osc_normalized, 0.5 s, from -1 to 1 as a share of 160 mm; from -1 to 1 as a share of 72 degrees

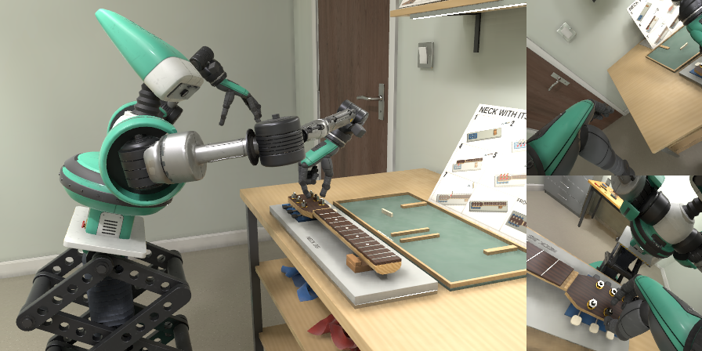R 515 -132 72, 0 -1 -100, -99 11 0, 12, tips 15 28 124, 15 66 125, 6 44 74, -10 40 66, -21 39 60. L 403 230 224, 0 0 -100, -100 0 0, 96, tips 15 12 123, 21 -106 124, 4 -106 125, -13 -107 122, -28 -104 102. Base. Camera 88 -1277 432, 24 94 -25, 97 -26 -5

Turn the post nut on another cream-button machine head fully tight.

[-0.001, -0.005, -0.022, 0.000, 0.000, 0.000, 0.95, 0.001, 0.016, 0.000, 0.003, -0.039, 0.001, 0.000, 0.000, 0.000, 0.000, 0.000, 0.000, 0.000, 0.000, 0.000, 0.000, 0.000, 0.000, 0.000, 0.000, 0.000, -1.00, 0.000, 0.000, 0.000, 0.000, 0.000, 0.000, 0.000, 0.000, 0.000, 0.000, 0.000, 0.000, 0.000, 0.000, 0.000, 0.000, 0.000, 0.000]
